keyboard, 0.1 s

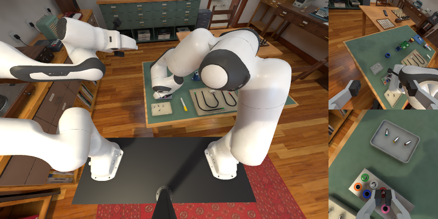R -8 655 584, -32 86 40, 78 0 62, 7. L -190 318 603, 57 55 61, 82 -32 -48, 80. Camera 701, 0 84 54, 100 0 0

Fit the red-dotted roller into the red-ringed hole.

R> x7
